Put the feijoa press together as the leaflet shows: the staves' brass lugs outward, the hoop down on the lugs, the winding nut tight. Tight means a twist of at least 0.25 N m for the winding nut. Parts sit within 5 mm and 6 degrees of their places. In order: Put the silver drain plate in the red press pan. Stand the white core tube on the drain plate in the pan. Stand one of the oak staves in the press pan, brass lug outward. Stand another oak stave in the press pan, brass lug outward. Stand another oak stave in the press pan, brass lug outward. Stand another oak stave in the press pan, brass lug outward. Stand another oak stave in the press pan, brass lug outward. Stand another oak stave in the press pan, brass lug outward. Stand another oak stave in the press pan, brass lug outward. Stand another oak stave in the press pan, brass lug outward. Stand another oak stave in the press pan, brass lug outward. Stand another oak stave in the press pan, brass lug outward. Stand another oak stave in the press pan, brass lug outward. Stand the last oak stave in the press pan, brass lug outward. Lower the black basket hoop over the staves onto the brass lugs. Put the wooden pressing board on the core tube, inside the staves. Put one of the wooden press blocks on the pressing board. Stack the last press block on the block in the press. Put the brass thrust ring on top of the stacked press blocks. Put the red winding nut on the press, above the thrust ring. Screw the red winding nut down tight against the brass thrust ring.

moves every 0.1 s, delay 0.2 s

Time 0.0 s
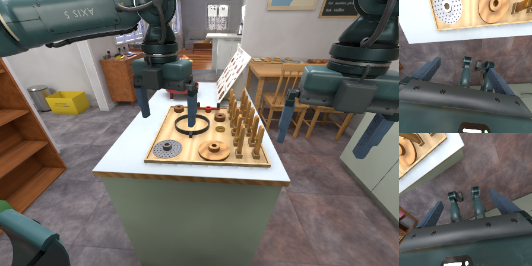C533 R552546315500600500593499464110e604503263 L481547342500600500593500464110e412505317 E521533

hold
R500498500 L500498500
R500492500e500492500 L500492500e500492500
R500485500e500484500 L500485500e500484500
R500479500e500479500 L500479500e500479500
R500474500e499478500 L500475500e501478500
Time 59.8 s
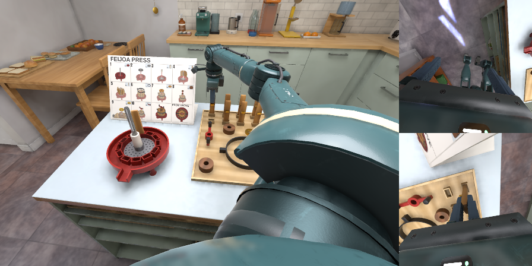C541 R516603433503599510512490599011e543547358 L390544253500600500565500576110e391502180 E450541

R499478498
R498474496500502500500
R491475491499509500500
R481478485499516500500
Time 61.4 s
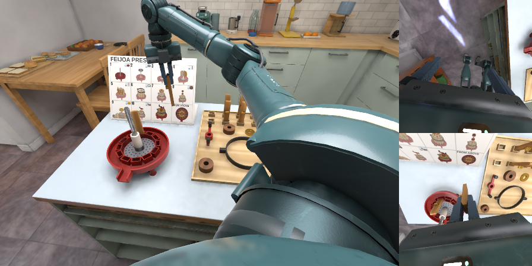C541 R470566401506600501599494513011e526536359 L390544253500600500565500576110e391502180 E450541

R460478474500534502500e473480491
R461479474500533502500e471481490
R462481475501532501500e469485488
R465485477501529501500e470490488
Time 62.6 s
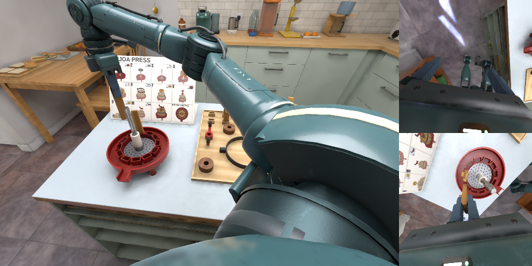C541 R434569378501600499562499421011e502529352 L390544253500600500565500576110e391502180 E450541

R500523500
R500513500
R500505500
hold
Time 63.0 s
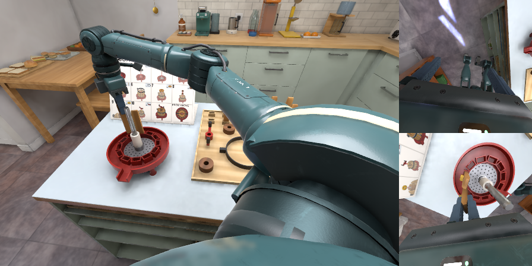C541 R434582378501600499562499421011e504537354 L390544253500600500565500576110e391502180 E450541

hold
R500502500
R500504501500500501500e502500501
R500507501e502500501
R500509500
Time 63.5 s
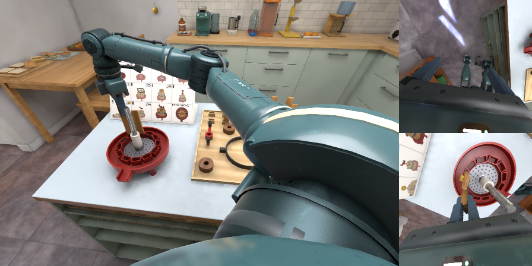C541 R434584378501600499562499421011e504538354 L390544253500600500565500576110e391502180 E450541

R500512500
R500513500
R500511500
R500508500
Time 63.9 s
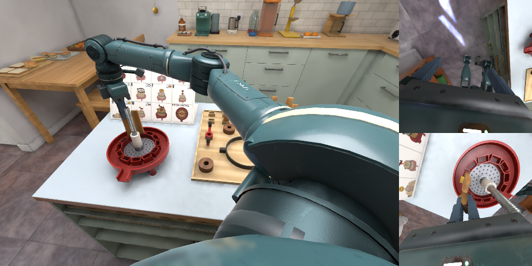C541 R434588378500600500562500421011e505539355 L390544253500600500565500576110e391502180 E450541

hold
R500501500
R500500500
hold
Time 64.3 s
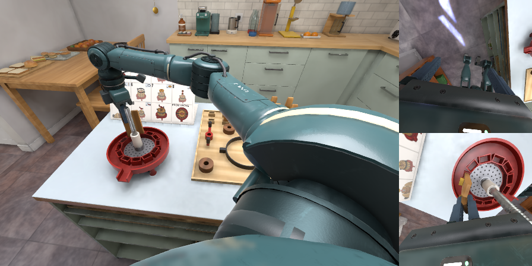C541 R434591378500600500562500421011e505541355 L390544253500600500565500576110e391502180 E450541

R500500500500501500511
hold
hold
hold
hold
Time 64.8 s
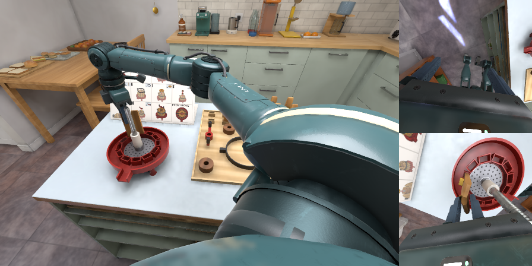C541 R434591378500600500561500421022e505541355 L390544253500600500565500576110e391502180 E450541

hold
hold
R500493500500500500514
R500486500
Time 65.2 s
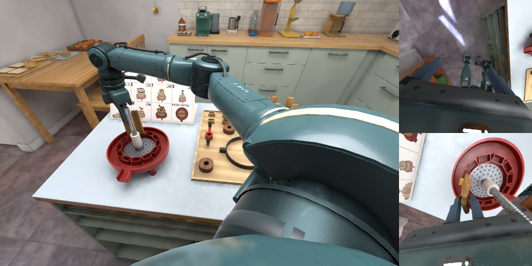C541 R434591378500600500561500421022e505541355 L390544253500600500565500576110e391502180 E450541

R501478500
R503474501
R511476505500502500500
R521484509500505500500
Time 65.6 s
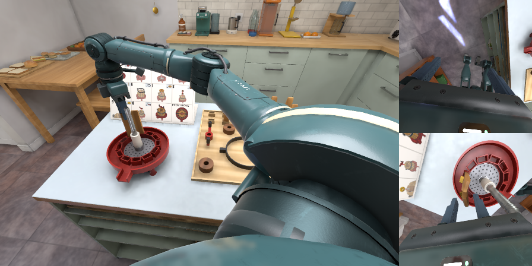C541 R434584378500600500561500421036e505539355 L390544253500600500565500576110e391502180 E450541

R534492515500508500500e531495509
R545499519500510499500
R551504521500511499500
R553506521500512500500
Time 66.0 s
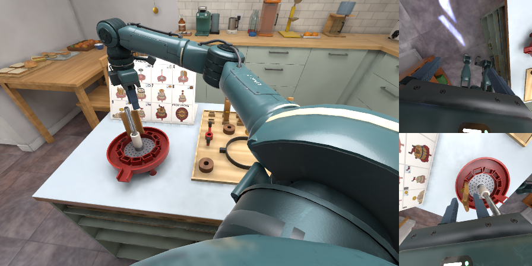C541 R446578384500600500554500416036e513536357 L390544253500600500565500576110e391502180 E450541

R553505522500513500500
R553505522500512500500
R553505522500512499500
R553506522500512499500e536499494
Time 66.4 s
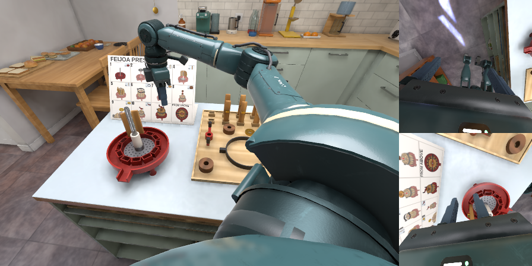C541 R469580393500600500537500407036e533538359 L390544253500600500565500576110e391502180 E450541

R552505522500512500500
R553505522500512500500
R553505522500512500500
R552505522500512499500
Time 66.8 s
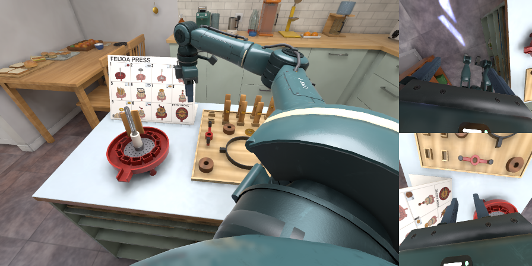C541 R493582403500600500519500402036e550538357 L390544253500600500565500576110e391502180 E450541

R552505522500512499500
R551506521500511500500
R545509518500510500500
R537513515500509500500
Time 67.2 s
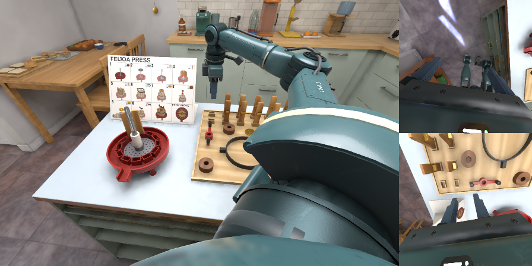C541 R517585412501600500501500400036e561539354 L390544253500600500565500576110e391502180 E450541

R524518510500506499500
R513523506500503499500
R505528503
R501529501
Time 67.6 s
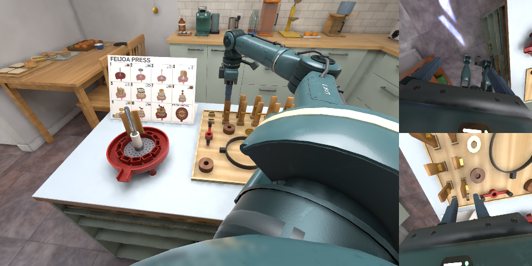C541 R531591418501600499489499401036e565540352 L390544253500600500565500576110e391502180 E450541

R499523500
R499513499
R500506499
hold
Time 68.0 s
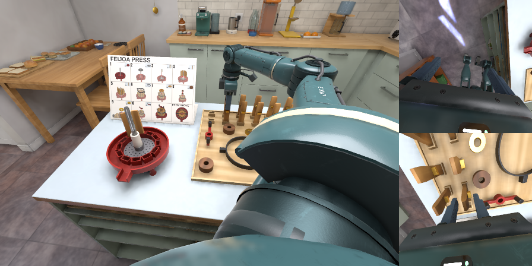C541 R531602418501600499489499401036e565542352 L390544253500600500565500576110e391502180 E450541

hold
hold
R501499501500500500470
R502500501
R502500500
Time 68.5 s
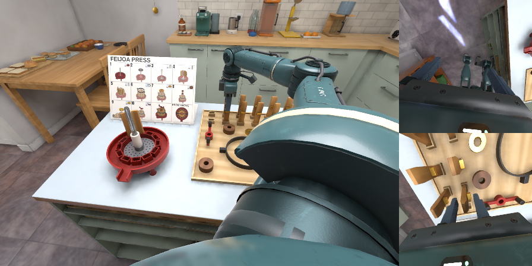C541 R532603418501600499489500401036e566543352 L390544253500600500565500576110e391502180 E450541

R501500500500501500500
hold
hold
hold
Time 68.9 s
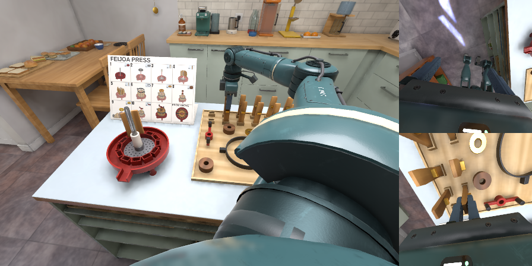C541 R532603418501600499489500401011e566543352 L390544253500600500565500576110e391502180 E450541

hold
R500493500
R499484499500499500500
R496473498500496500500
R492465496500492500500e500491501
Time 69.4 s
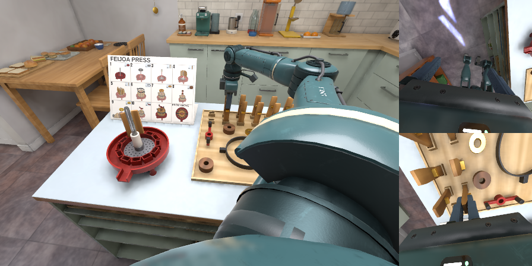C541 R532601418501600499488500401011e566543352 L390544253500600500565500576110e391502180 E450541

R485467493500485500500e499491501
R478475490500478500500e495495503
R471484487500471499500e493498503
R467489485500467500500e491498504
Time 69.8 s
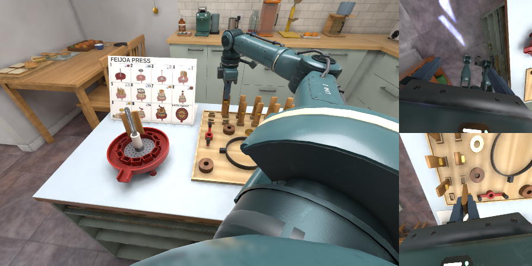C541 R527588416501600500506500400011e566540352 L390545253500600500565500576110e391502180 E450541

R466492485500466500500e489499504
R466494484500466500500e487499505
R466495484499466500500e487499504
R466496484499466500500e485499505
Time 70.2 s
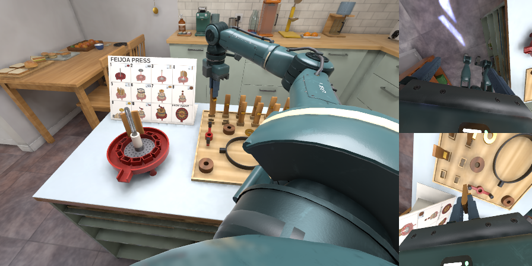C541 R513583409502600501553500416011e562539353 L390545253500600500565500576110e391502180 E450541

R466496485500466500500e484498505
R467495485500466500500
R466495484500466500500
R466495484500466500500
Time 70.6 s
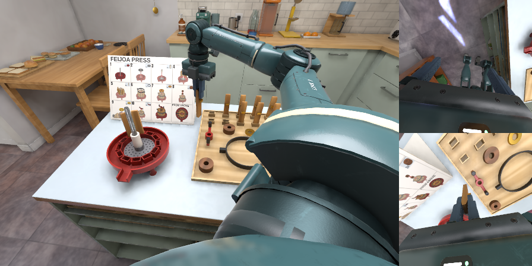C541 R497581403501600501589499454011e556538356 L390544253500600500565500576110e391502180 E450541

R466495485499466500500
R467495485499466500500
R467495484500466501500
R466495484500466501500e478495502
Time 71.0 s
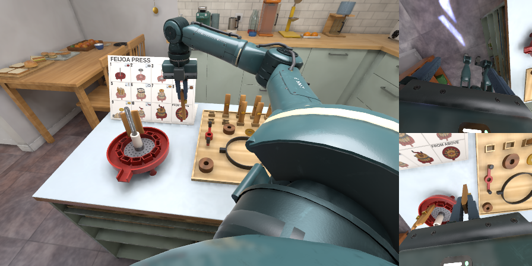C541 R482579396501600500600499505011e547538358 L390544253500600500565500576110e391502180 E450541

R466495485500466500500e474494502
R466495485500466500500e474496501
R467496485499466500500e473497500
R468497485499467500500e472497499
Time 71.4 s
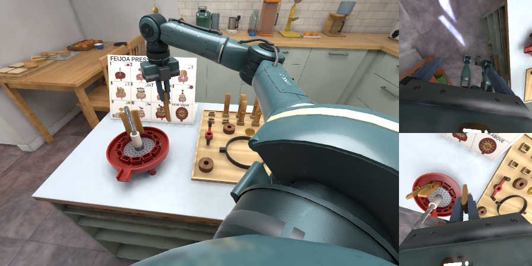C541 R467576389500600501584499554011e536536359 L390544253500600500565500576110e391502180 E450541

R472499487500471500500
R476502489500476500500
R483510492500483500500
R490517495500490501500
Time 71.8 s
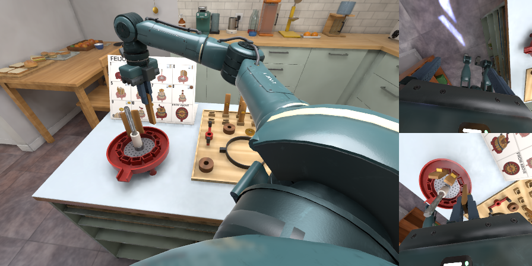C541 R454575383501600500550500587011e525535359 L390544253500600500565500576110e391502180 E450541

R495517498500495501500
R499512499
R500506499
R500502500
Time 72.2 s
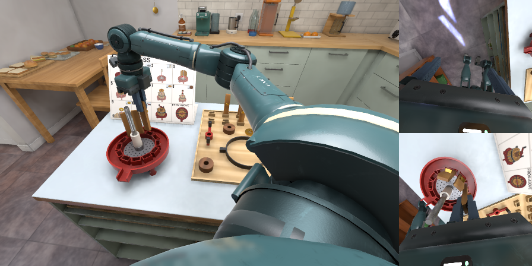C541 R450582381500600500537500593011e521537358 L390544253500600500565500576110e391502180 E450541

hold
hold
R501502500
R502504500
R502507500
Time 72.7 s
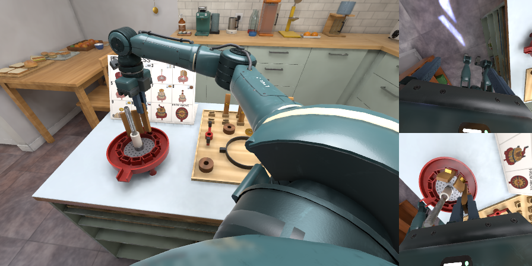C541 R450583381500600500537500593011e521538359 L390544253500600500565500576110e391502180 E450541

R501509500
R500511500
R500512501
R500512500
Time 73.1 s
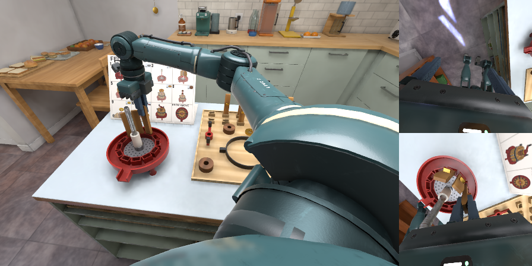C541 R450586381500600500537500593011e522539359 L390544253500600500565500576110e391502180 E450541

R500509500
hold
hold
hold
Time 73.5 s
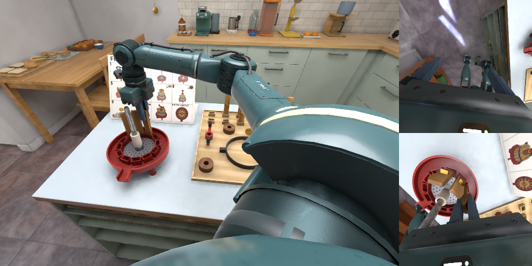C541 R450591381500600500537500593011e522542359 L390544253500600500565500576110e391502180 E450541

R500500500500500500511
hold
hold
hold
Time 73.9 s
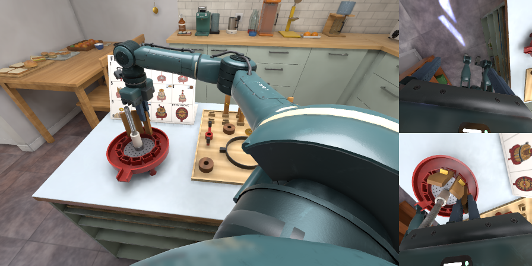C541 R450591381500600500537500593017e522542359 L390544253500600500565500576110e391502180 E450541

hold
hold
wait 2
R500493500500500500529
R501484500
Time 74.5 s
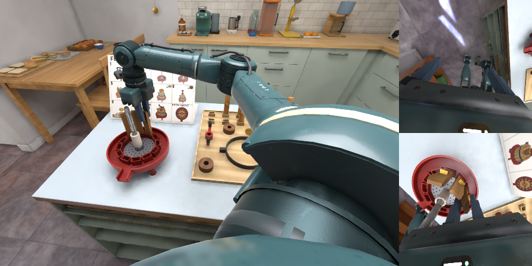C541 R450591381500600500537500593022e522542359 L390544253500600500565500576110e391502180 E450541

R501475501500501500500e499487500 Le500499500
R504471502500504500500e501484500
R510476506500510500500
R517485510500517500500
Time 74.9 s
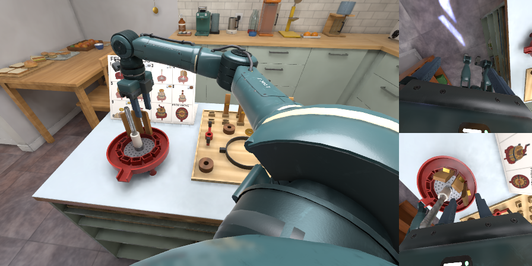C541 R451583381500600500539500592048e522539359 L390544253500600500565500576110e391502180 E450541

R525495515500525500500
R531501519499531500500
R534504521499534501500
R535504521500535501500
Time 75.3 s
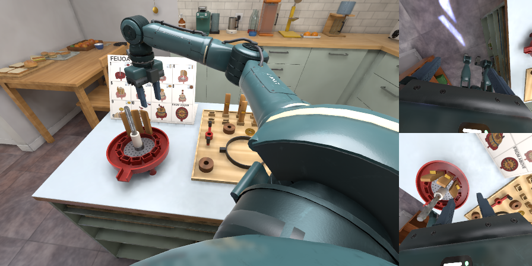C541 R460577386500600500565500576051e527536359 L390544253500600500565500576110e391502180 E450541

R535504521500535501500
R534504521499535501500
R534505522500535501500e523499497
R534505521500535501500
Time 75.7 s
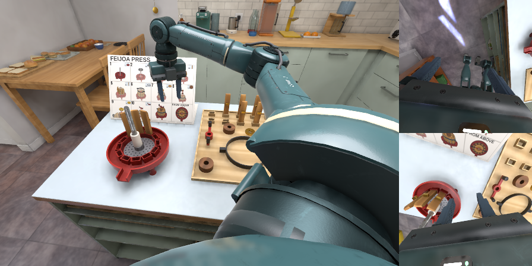C541 R475579396498600500595502532051e539537359 L390544253500600500565500576110e391502180 E450541

R535504521500535502500
R535504522500535502500
R534504522501535501500
R535505521501535501500
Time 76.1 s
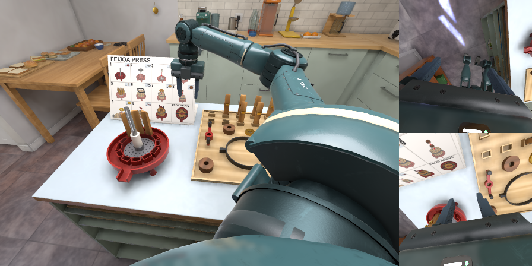C541 R491581405496600501598505478051e549538357 L390544253500600500565500576110e391502180 E450541

R535504521501535501500
R535504522501535501500
R535504522501535501500
R535504522501535501500
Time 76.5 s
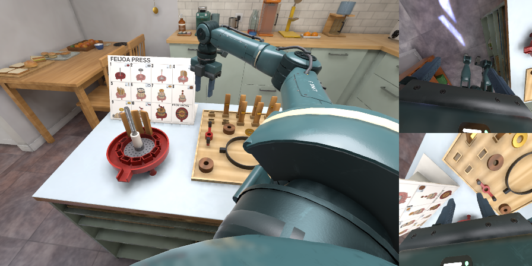C541 R506583414496600505572507431051e556539356 L390544253500600500565500576110e391502180 E450541

R535504522501534500500
R534505521501533500500e502497500
R530506518501530500500
R526509515501526500500
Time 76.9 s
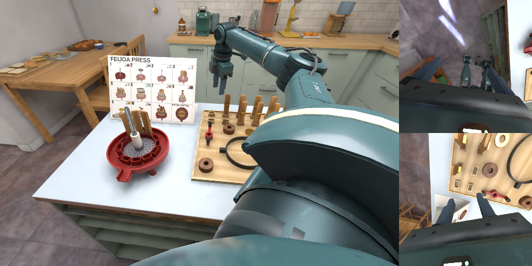C541 R522585424498600508527508404051e559540355 L390544253500600500565500576110e391502180 E450541

R519517512501519500500
R512524508501512500500
R506529504501506500500
R502531501
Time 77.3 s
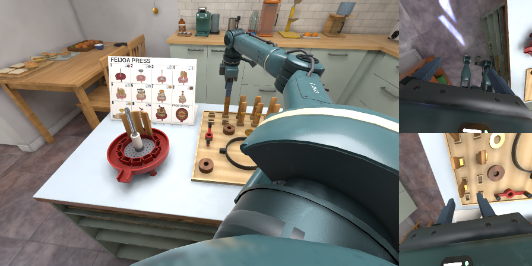C541 R532592430501600509492510401051e558541355 L390545253500600500565500576110e391503180 E450541

R500524500
R500515500
R499507500
hold
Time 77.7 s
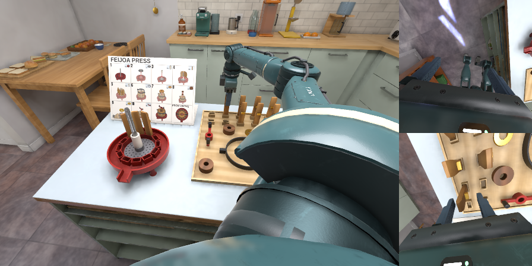C541 R533603431502599510489510401051e558544355 L390545253500600500565500576110e391503180 E450541

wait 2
R500499500500500500460
R500500500500500500460
R500500500500500500460
R500500500500500500465
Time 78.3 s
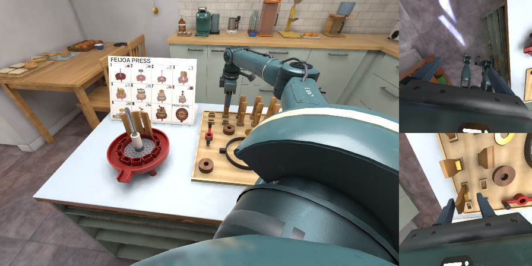C541 R533604431502599510489510401051e558545355 L390545253500600500565500576110e391503180 E450541

hold
hold
hold
hold
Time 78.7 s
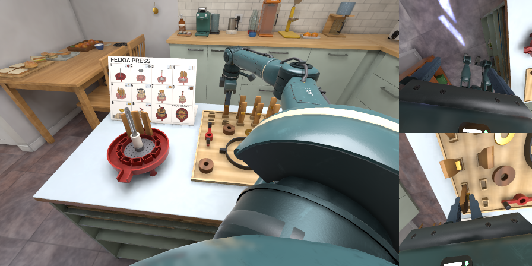C541 R533604431502599510489510401014e558545355 L390545253500600500565500576110e391503180 E450541

R500493499
R500485498
R499478497500499500500
R498475495499498500500
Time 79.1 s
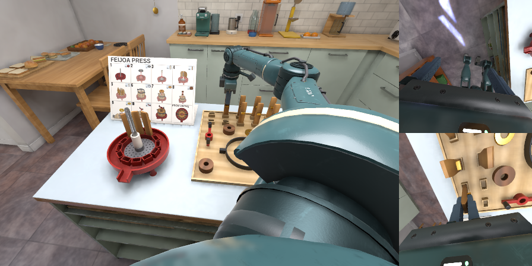C541 R533603431502599510489510401011e558544355 L390545253500600500565500576110e391503180 E450541

R490479491499492500500
R482486486499484500500
R473489480499476499500
R466490475499470500500
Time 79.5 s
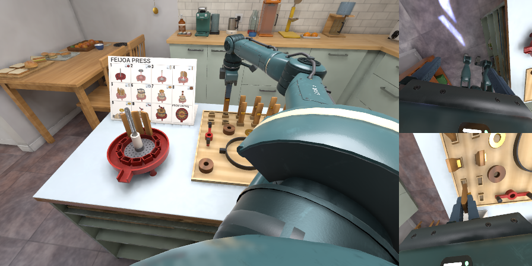C541 R531594428501600510495510401011e560542354 L390545253500600500565500576110e391503180 E450541

R462491473498467500500e501496500 Le501500500
R461492472498466499500e496496502
R461491472498465499500e493498503
R462491472498465499500e491499504
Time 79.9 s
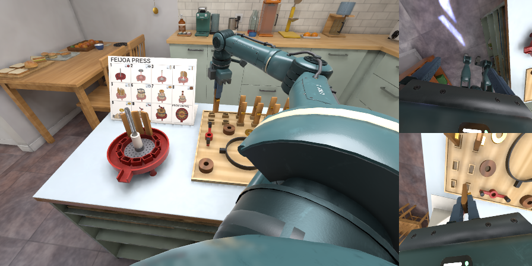C541 R517589418498600508537508407011e562541353 L390545253500600500565500576110e391502180 E450541

R462491472498466499500e487499505
R461491472499466499500e485499505
R462491472499466499500e482498505
R462491472499466499500e479497506
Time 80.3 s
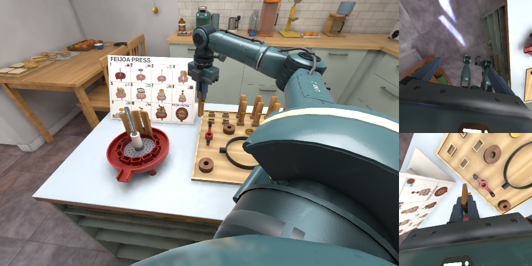C541 R500585406497600503579505439011e558539355 L390544253500600500565500576110e391502180 E450541

R462491472499466499500e476497506
R462491473499466499500e475497505
R462491472500466498500
R463491473500466498500
